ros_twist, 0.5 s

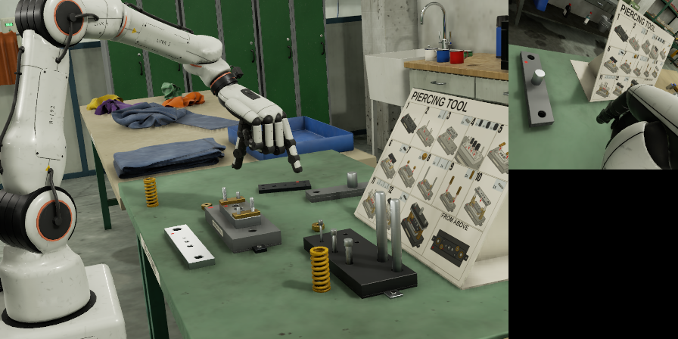R 570 205 110, 1 -1 -100, 64 -77 1, 99, tips 21 -16 175, 21 147 177, 9 62 105, -14 57 94, -30 55 84. Base. Camera 128 -1206 469, 27 93 -24, 95 -30 -9

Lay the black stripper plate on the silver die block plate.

twist: {linear: {x: 0.113, y: 0.184, z: -0.055}, angular: {x: -0.03, y: 0.00, z: 0.77}}
gripper: {position: 0.099}
thumb: {thumb_x: 0.000, thumb_y: 0.000, thumb_z: 0.000}
index: {index_x: 0.000, index_y: 0.000, index_z: 0.000}
middle: {middle_x: 0.000, middle_y: 0.000, middle_z: 0.000}
ring: {ring_x: 0.000, ring_y: 0.000, ring_z: 0.000}
little: {little_x: 0.000, little_y: 0.000, little_z: 0.000}
cmd_vel: {linear: {x: 0.000, y: 0.000}, angular: {z: 0.000}}
